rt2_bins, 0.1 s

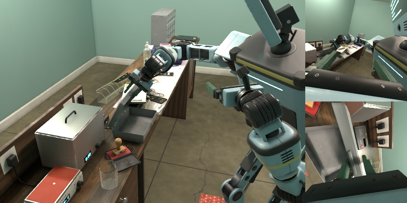R 491 -505 200, 44 -41 -80, 57 -56 60, 36. L 400 50 455, -32 -94 -9, -95 32 5, 110. Camera 995 633 816, -43 -77 -47, -87 48 0

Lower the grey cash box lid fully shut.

0 119 136 120 124 124 128 120 128 128 128 128 128 128 0
